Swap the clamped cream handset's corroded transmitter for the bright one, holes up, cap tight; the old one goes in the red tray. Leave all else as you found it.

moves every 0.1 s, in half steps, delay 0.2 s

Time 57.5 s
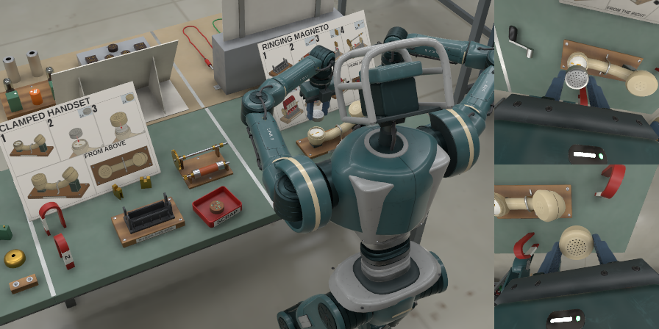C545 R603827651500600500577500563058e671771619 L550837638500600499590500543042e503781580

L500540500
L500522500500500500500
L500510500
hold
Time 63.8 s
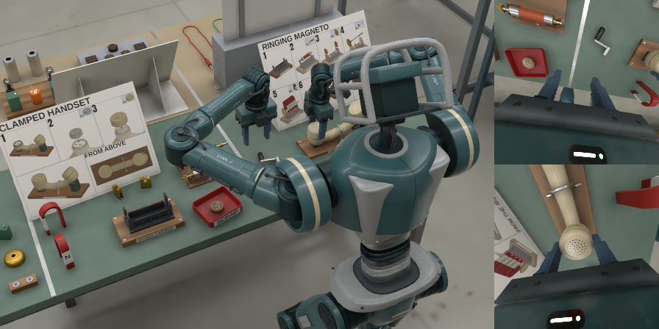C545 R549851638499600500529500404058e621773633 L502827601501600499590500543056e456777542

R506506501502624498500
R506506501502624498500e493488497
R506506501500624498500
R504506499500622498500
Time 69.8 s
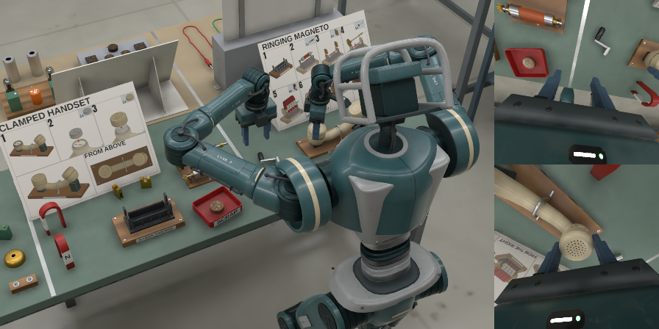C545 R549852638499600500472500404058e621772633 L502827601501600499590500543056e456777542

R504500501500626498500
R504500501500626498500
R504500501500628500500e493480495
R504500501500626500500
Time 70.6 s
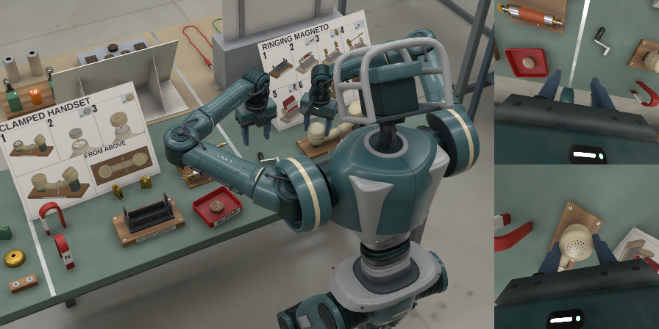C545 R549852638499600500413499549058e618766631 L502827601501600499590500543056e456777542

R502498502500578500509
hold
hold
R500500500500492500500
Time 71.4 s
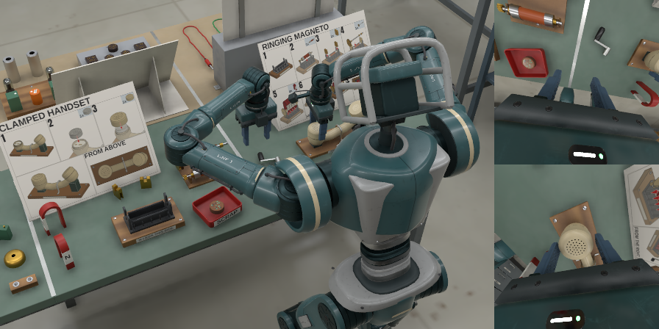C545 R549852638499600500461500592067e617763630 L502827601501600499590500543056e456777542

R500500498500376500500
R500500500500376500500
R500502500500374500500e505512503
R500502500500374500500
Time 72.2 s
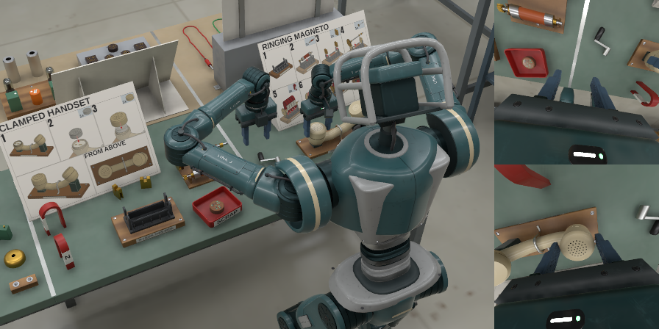C545 R549852638500600500417500444067e620770632 L502827601501600499590500543056e456777542

R500500500500376500500
R500500500500376500500
R500500500500376498500
R500500500500374500500
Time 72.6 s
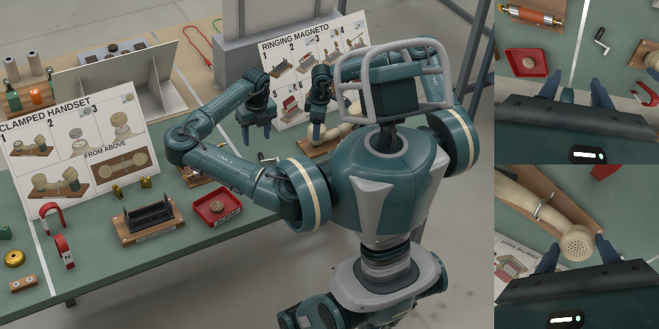C545 R549852638499600500493500400067e621772633 L502827601501600499590500543056e456777542

R500500500498376500500e502508502
R500500500498374500500
R500500500500374500500
R500502500500374500500
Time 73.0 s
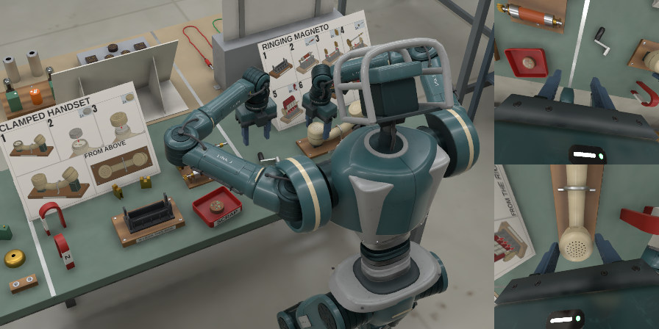C545 R549852638499600500573501431067e622775633 L502827601501600499590500543056e456777542

R500500500500374500500e498502500
R500500500500384498481
R500500500500424500500
R500500500500470500500
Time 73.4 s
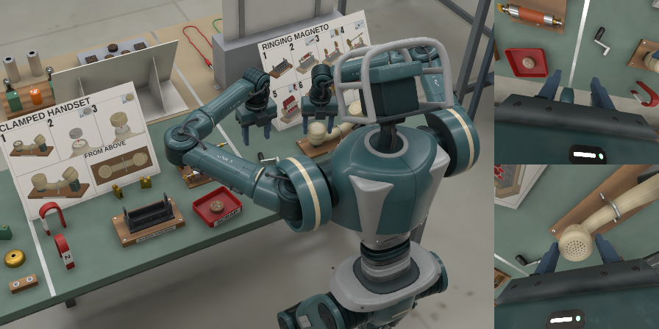C545 R549852638499600500599501514067e622776633 L502827601501600499590500543056e456777542

hold
R504500501500508500500
R504500501500550500500
R504500501500598500500
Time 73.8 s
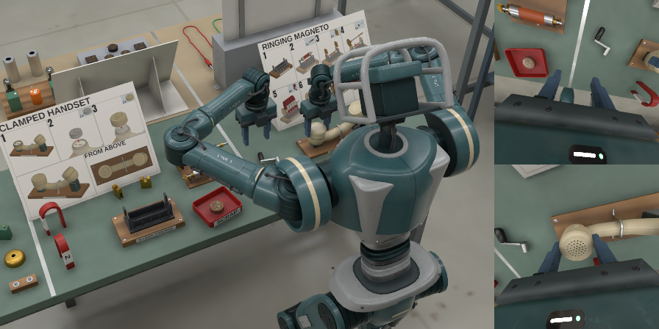C545 R549852638499600500588500547058e622776634 L502827601501600499590500543056e456777542

R504500501500624500500
R504502501500626500500e498488498
R504500501500626500500
R504500501500628500500
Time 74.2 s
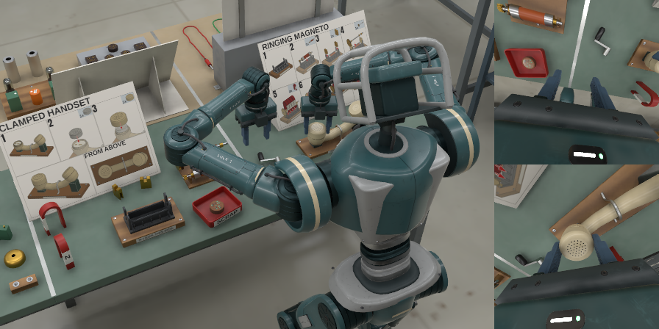C545 R549852638499600500600501493058e622776633 L502827601501600499590500543056e456777542

R504500501502628500500
R504500501502628500500
R504500501502628500500e498488498
R504500501502628500500
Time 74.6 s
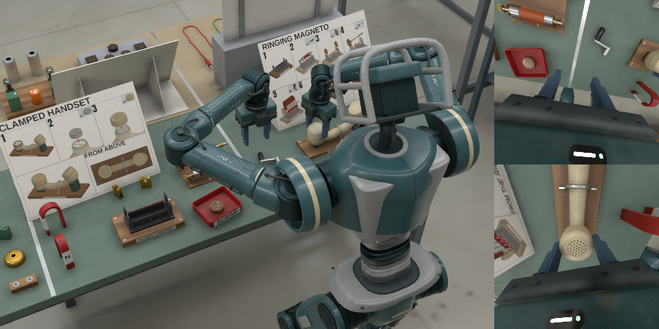C545 R549852638499600500558500418058e621774633 L502827601501600499590500543056e456777542

R504500501502630500500e493484497
R504500501502628498500
R504500501502628498500
R504500501502628498500
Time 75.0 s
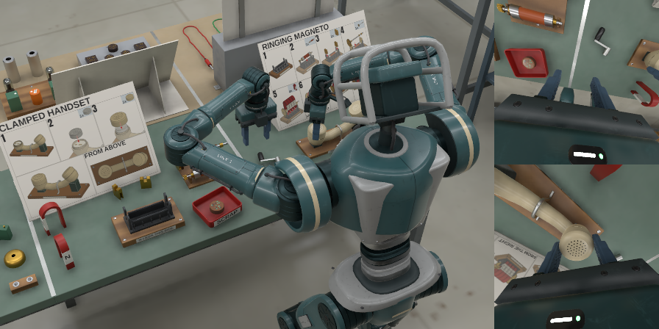C545 R549852638499600500472499404058e621772633 L502827601501600499590500543056e456777542

R504500501502628498500e491480495
R504500501502630498500
R504500501502628498500
R504500501500626498500
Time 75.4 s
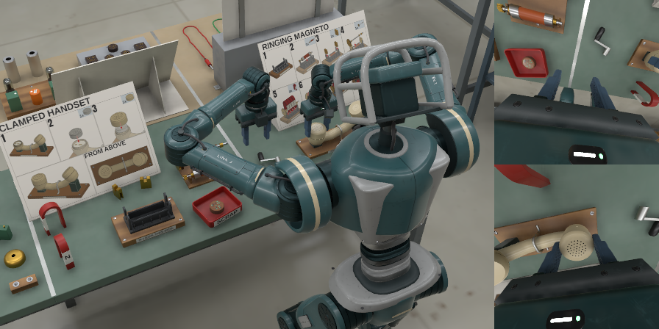C545 R549852638499600500408499462058e620770632 L502827601501600499590500543056e456777542

R504500501500630498500
R502500502500628498500e489478494
R502500502500626498500
R502500502500620498500
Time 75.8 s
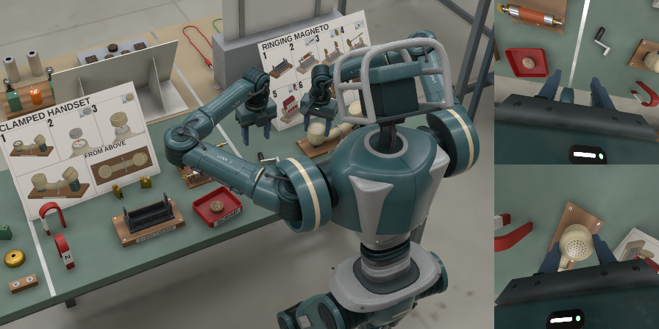C545 R549852638499600500413499549058e619767631 L502827601501600499590500543056e456777542

R502500502500578498500
R502500502500534498500
hold
hold
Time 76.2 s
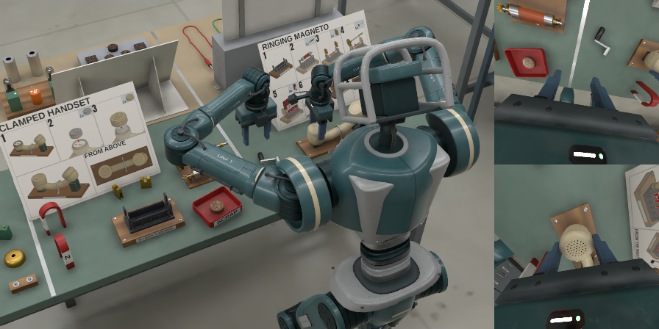C545 R549852638499600500470499595058e616763630 L502827601501600499590500543056e456777542

R502500502500502498510
R502500502500502498509
hold
R500498500500500500500
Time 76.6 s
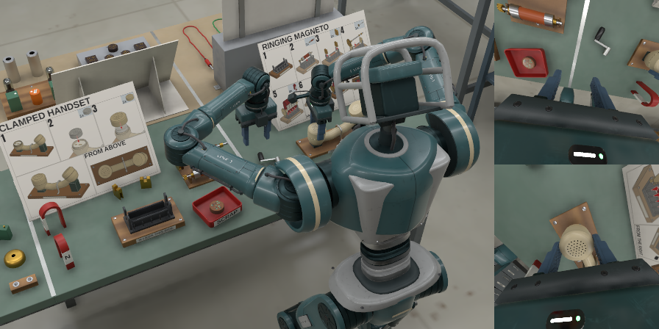C545 R549852638499600500473500596059e616763630 L502827601501600499590500543056e456777542

R500500500500492500500
R500500500500452500500
R500500500500408500500
R500500500500384500500
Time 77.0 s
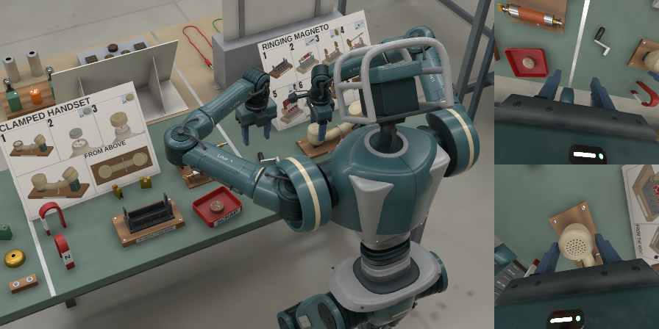C545 R549852638500600500472500596067e616763630 L502827601501600499590500543056e456777542

R502500498498378500500
R500500500500378500500
R500502500500380500500e507512503
R500500500500378500500
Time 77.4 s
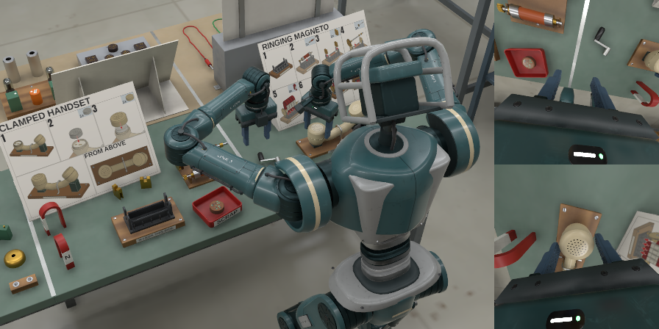C545 R549852638499600500414499551067e618767631 L502827601501600499590500543056e456777542

R500500500500378498500
R500500500500376500500
R500502500500378500500
R500500500500380500500e502508502
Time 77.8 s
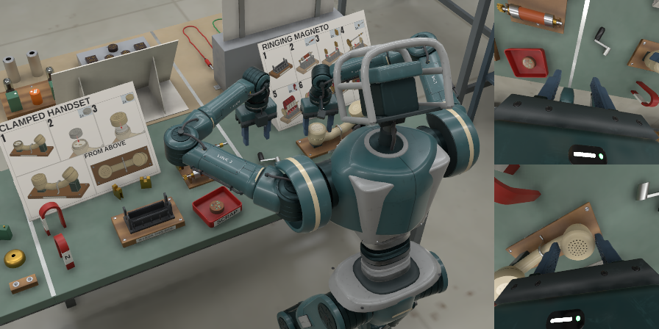C545 R549852638500600500405500468067e620769632 L502827601501600499590500543056e456777542

R500500500500378500500
R500500500498380500500
R500500500498378500500
R500500500500378500500e502508502
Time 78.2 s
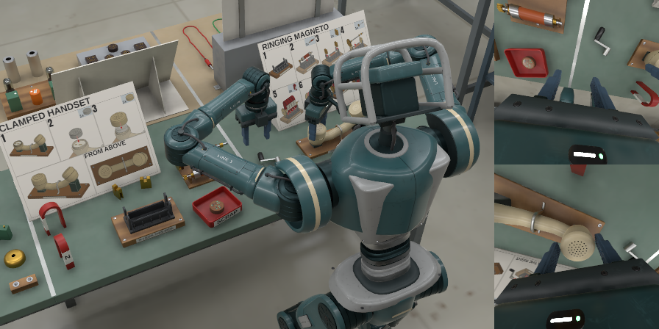C545 R549852638500600500463500407067e621772633 L502827601501600499590500543056e456777542

R500500500500378500500
R500500500500378500500
R500500500500378500500
R500500500500376500500e498502500
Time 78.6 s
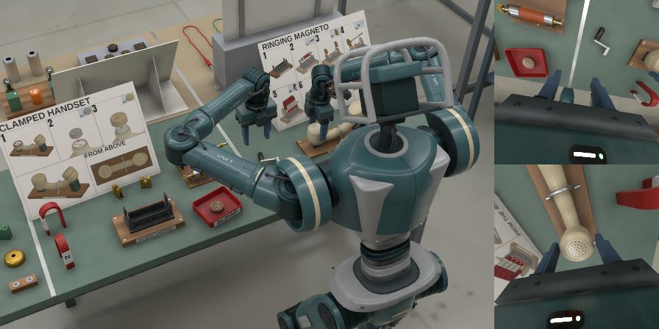C545 R549852638500600500547500412067e621774633 L502827601501600499590500543056e456777542

R500502500500378498500
R500500500500380500500
R500500500498380500500
R500500500498378500500
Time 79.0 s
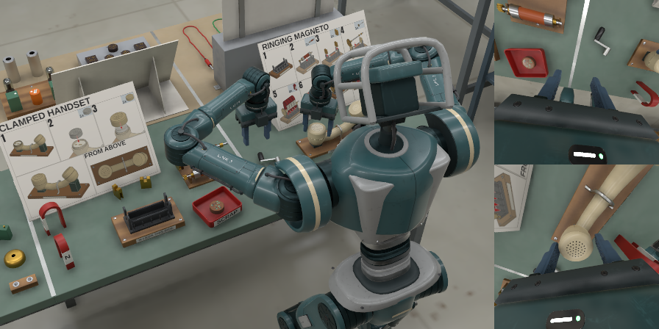C545 R549852638500600500598500480067e622775633 L502827601501600499590500543056e456777542

R500500500500376498500
R500500500500378500500e500502500
R500500500500386500481
R500500500500426500500
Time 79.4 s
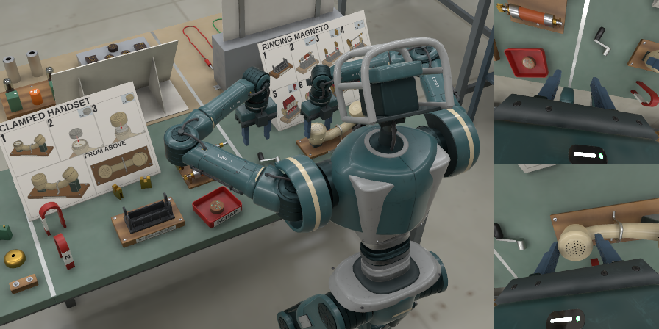C545 R549852638500600500579500561067e622778634 L502827601501600499590500543056e456777542

R500500500500470500500
hold
R500500502500508500500
R500500502500546500500
